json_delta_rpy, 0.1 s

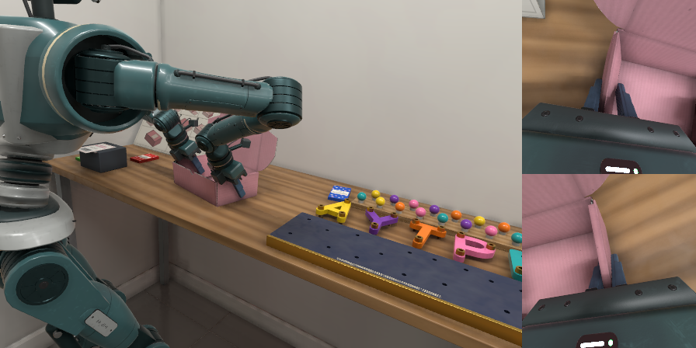R 460 -131 27, 53 -2 -85, -4 -100 0, 10. L 468 90 39, 54 -4 -84, -4 -100 2, 26. Base. Camera -203 -842 408, 69 65 -31, 70 -71 7

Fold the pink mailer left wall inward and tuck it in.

{"right": {"grip": 0.07}, "left": {"position": {"x": 0.0, "y": 3.6, "z": 0.8}, "rotation": {"roll": 0.0, "pitch": -0.4, "yaw": -0.1}, "grip": 0.15}}
